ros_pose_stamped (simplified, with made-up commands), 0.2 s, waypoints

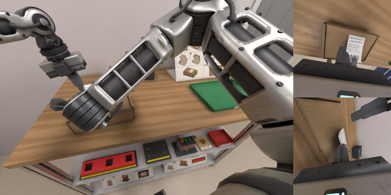R 459 5 973, 84 -6 -54, 54 -3 84, 0. L 526 73 1000, -1 -16 -99, -6 -99 16, 0. Base. Head -22 40. Camera 119 -32 1233, 71 -29 -64, -38 -93 0
right_pose: {position: {x: 0.4588, y: 0.0052, z: 0.9731}, orientation: {x: 0.641, y: 0.601, z: 0.323, w: 0.351}}
right_gripper: {position: 0.0001}
left_pose: {position: {x: 0.5257, y: 0.0726, z: 1.0001}, orientation: {x: 0.996, y: -0.031, z: -0.002, w: 0.079}}
left_gripper: {position: 0.0000}
base: {forward: 0.0000, left: 0.0000, turn_left: 0.000}
head: {pan: -0.389, tilt: 0.699}

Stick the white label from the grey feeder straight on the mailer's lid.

right_pose: {position: {x: 0.4545, y: 0.0054, z: 0.9596}, orientation: {x: 0.641, y: 0.601, z: 0.323, w: 0.351}}
right_gripper: {position: 0.0000}
left_pose: {position: {x: 0.5312, y: 0.0470, z: 0.9854}, orientation: {x: 0.998, y: -0.031, z: 0.000, w: 0.050}}
base: {forward: 0.0000, left: 0.0001, turn_left: 0.000}
head: {pan: -0.388, tilt: 0.699}
